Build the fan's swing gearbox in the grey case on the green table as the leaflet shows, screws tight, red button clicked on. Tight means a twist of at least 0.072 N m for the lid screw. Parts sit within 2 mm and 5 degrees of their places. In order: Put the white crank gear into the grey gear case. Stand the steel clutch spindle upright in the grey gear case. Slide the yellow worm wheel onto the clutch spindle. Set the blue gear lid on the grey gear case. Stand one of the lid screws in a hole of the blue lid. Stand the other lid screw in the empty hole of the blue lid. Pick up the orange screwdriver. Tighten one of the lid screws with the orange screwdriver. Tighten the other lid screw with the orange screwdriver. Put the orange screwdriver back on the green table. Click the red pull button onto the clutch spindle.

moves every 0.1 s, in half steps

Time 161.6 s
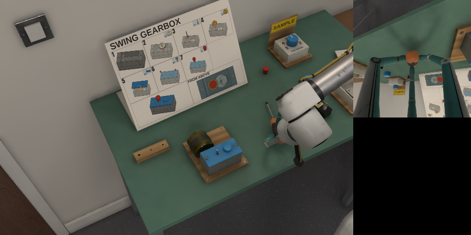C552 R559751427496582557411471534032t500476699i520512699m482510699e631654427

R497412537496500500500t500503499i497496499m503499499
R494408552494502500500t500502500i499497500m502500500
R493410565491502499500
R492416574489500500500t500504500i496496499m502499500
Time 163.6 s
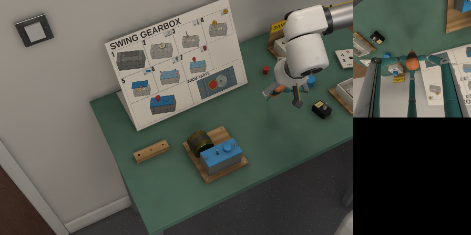C552 R556720444497588547411476538026t500478699i519512699m488508697e643635425

R415416426463496497500t500519494i477484490m517490493
R403418416455496496500t500521493i474481488m520489491
R399418411454494497500t500523492i472479487m523487490
R398420409454494497500t500526491i469477485m526485488
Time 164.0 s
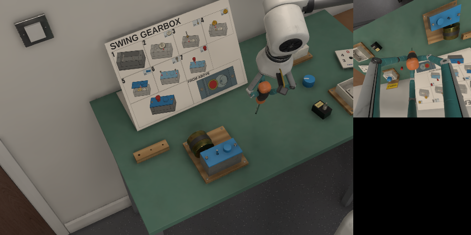C552 R542708430498596527409487540025t500479698i518512699m488507697e630630427

R401422412454494497500t500527490i467476483m527484487
R408432418458496497500
R430462437469496497500i467476484m526485488
R456496459480498499500t500526491
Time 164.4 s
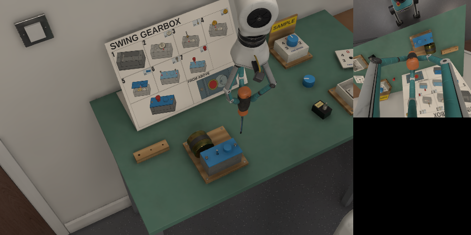C552 R528698416499600504408498539024t500479698i518512699m489508697e616629427

R480512478
R491514488
hold
hold
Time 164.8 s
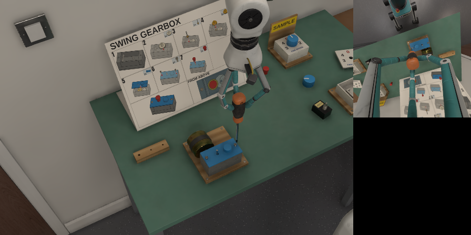C552 R525700414499600499408500539024t500479698i518512699m489508697e613631427

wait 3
Ri468475484m525485488
hold
hold
R499504496501500502500
R500510496
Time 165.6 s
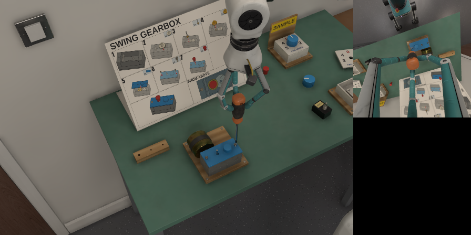C552 R525701413499600500408499539024t500479698i518512699m489508697e613631427

R500512496501500504500
R500510496e509502501
R499510496i468474483m526485488
R499508498500502500500
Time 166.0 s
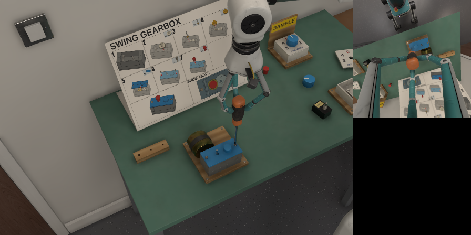C552 R525703413497600500408498539024t500479698i519511699m489508697e614632428

R501506497500518500500
R501502497500542500500
R503502497502584499500
R504502494502620499500
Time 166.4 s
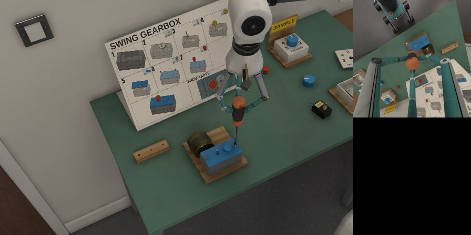C552 R526703413498600501422498563024t500479698i519511699m490508697e614631428

R504500494500644500500e504488499
R505500491500656500500
R503500490500660500500
R502500489500662500500t501526491i467476483m524484488e497482497
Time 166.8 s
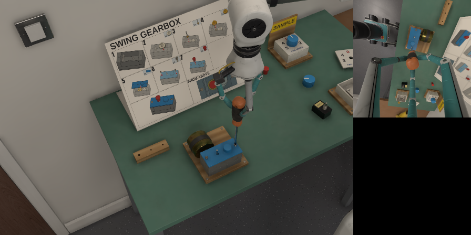C552 R526703413499600502496498600024t500479698i519511699m490508697e614629427

R500500489500662500500
R499500487500662500500
R497500488500662500500
R494500490500662500500
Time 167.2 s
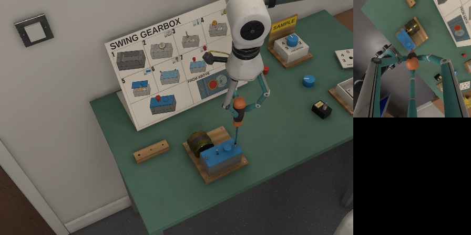C552 R527703411501600502575498566024t500479698i519511699m490508697e613627427

R493500492500662500500e492486497
R493500492500662500500
R491498495500662500500
R492500497500662500500t501527491i466477483
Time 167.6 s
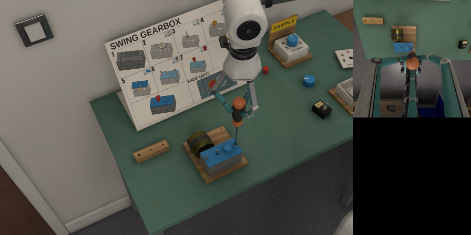C552 R525703411502600500599498483024t500479698i519511699m490508697e611624426

R491500499500662500500
R491500499500662500500e497486497
R492500501500662500500t501526491m523484489e499482496
R492500501500662500500e500480496
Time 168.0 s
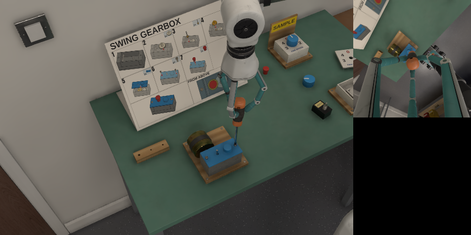C552 R524704411501600499548498412024t500479698i519511699m489508697e610622426

R494500502500662500500e505482496
R496500506500662500500
R498498505500662500500
R500500506498662501500
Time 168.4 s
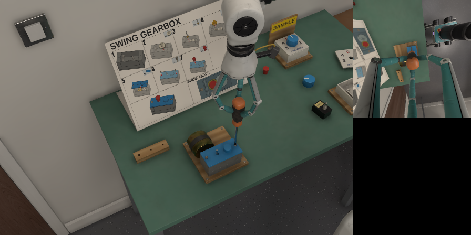C552 R524704412500600498462498407024t500479698i519511699m489507697e611619425

R502500506500662500500e513476495
R503498503500652500500t501526491m522485489
R503494501500606500500
R499488498500546500500
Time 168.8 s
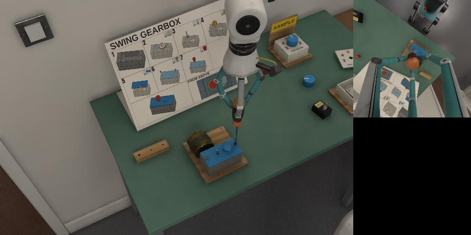C552 R524703413499600499410498457024t500479698i519511699m489507697e612615424

R496488495500468500500t501526491i465476482
R495490493500406500500
R496494491500366500500
R496496489500348500500e496522506
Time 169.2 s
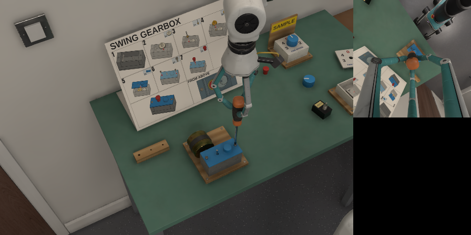C552 R524702412499600498439498421024t500479698i518512699m489507697e612616424

R498496490500344500500
R499498487500342500500
R502498489500340500500
R503498490500340500500t501526491i466475482m521485490
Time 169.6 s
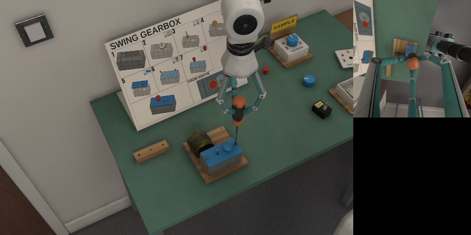C552 R524702411501600498522498402024t500479698i518512699m489507697e611620425

R505498491500340500500
R505498491502340499500e501516504
R506498493502340499500e506516504
R507498495500340500500e508512503
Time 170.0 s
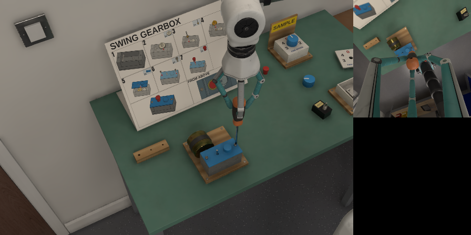C552 R525702410502600500589498455024t500479698i518512699m489507697e611623426

R507498497500340500500
R508498499500340500500
R506498500500340500500
R505496502500340500500
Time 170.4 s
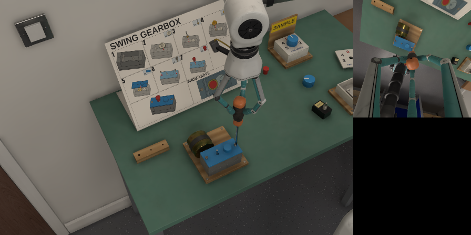C552 R526702411501600501591498540024t500479698i518512699m489507697e612625426

R504498505500340500500t501526491m521486490e514514503
R502498506500338500500t501526491
R500498504500338500500t501526491
R498498505500338500500t501526491
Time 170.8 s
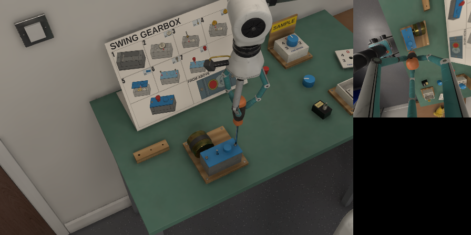C552 R527702412500600502526498597024t500479698i518512699m489507697e614628427

R497498503500340500500t501526491
R495496504500348500500t501526491i466474481e510514503
R496498501500390500500t501526491
R498496501502436499500t501526491i466475482m521487491
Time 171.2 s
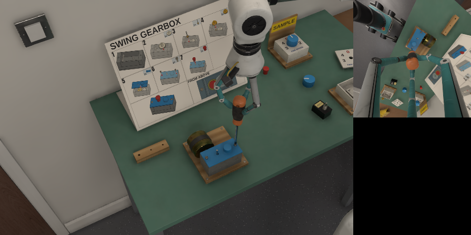C552 R526702413499600501453498588024t500479698i518511699m489507697e614630427

Rt501526491
Rt501527491i466474481m521486490
R499498496t501526491i466474482
Rt501526491i467475482m521487490
Rt501526491
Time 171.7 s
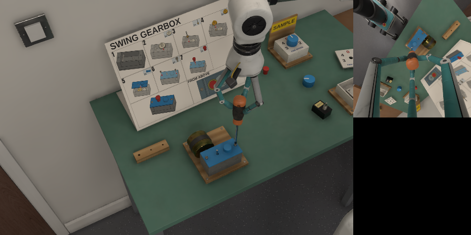C552 R526702413499600502447498585024t500479698i518512699m489507697e614630427

Rt501526491
Rt501526491
Rt501526491
Rt501526491i467474482
Rt501526491m520487491
Rt501526491
Rt501526491
Rt501526491
Rt501526491
Rt501526491
Rt501526491
Rt501526491
Rt501526491m520488491
Rt501526491
Rt501526491
Rt501525491i468474482
Rt501525491
Rt501526491i467474482
R499500498t501527491i466473481m520487491
R497502499t501527491
R497504499t501526491i467474482
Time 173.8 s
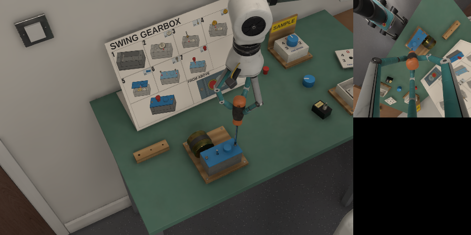C552 R526703413499600502447498585024t500479698i518511699m489507697e614630427

R499504498500502500500t501526491m520488491
R500504496500518500500t501526491i468474482
R500500494500542500500t502525491
R501500491500582500500t502525491m519488491
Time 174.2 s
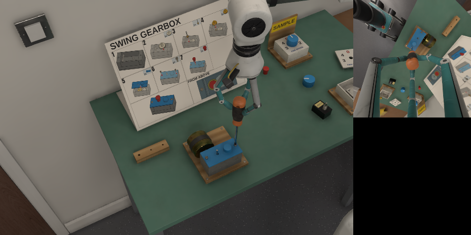C552 R526703413499600502459498591024t500479698i518511699m489507697e614631427

R501500491500616500500t502526491i467474482
R502498489500638500500t502527491i466473481m520488491e499488498
R499498487501648502500t502527491m520487491e497484497
R497500488501654502500t502526491e497482497
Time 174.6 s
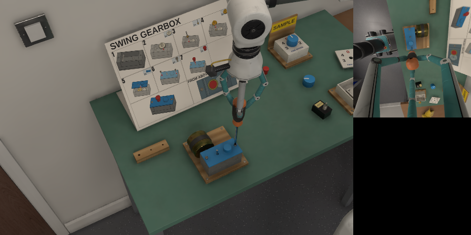C552 R527704412500600502531498595024t500479698i518511699m489507697e614629427

R495498487500656500500t502526491i467474482m520488491
R496498489500656500500t502526491
R494500490500656500500t502526491m519488491
R493500492500656500500t502526491
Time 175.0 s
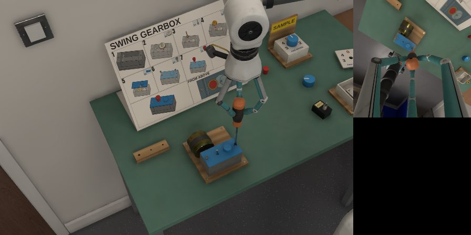C552 R526704411501600501592498539024t500479698i518511699m489507697e612626427

R491498493500656500500t502526491
R490498495500656500500t502526491e492486497
R489498498500656500500t502526491e490484495
R489498500502654499500t502526491m520488491e494482496
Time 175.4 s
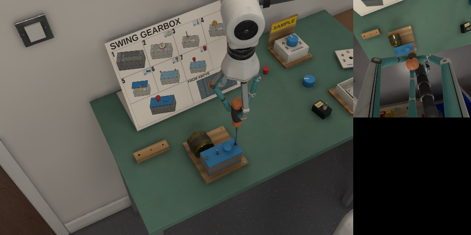C552 R524704410502600500589498455024t500479698i518511699m489507697e610624426

R491500499500654500500t502526491i466473481e497488497
R493500503500656500500t502526491i467473481e501488497
R493500505500656500500t502526491e503484497
R496498506500656500500t502526491
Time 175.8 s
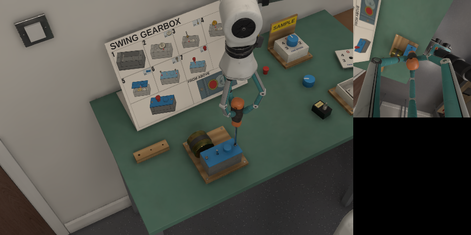C552 R523704411501600498525498403024t500479698i518511699m489507697e610622425

R496498506500656500500t502526491
R498498507500656500500t502526491
R500500506500656500500t502527491
R502500506500656500500t502526491
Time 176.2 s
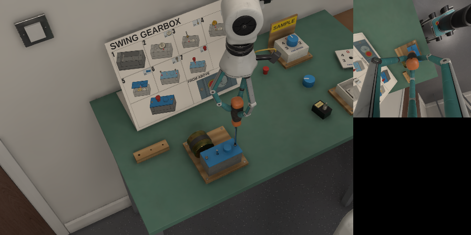C552 R523704413499600498443498418024t500479698i518511699m489508697e611619425

R504498505500646500500t502526491
R503494501500602500500t502526491
R502488499500544500500t502526491
R498488494500468500500t502526491e504500500
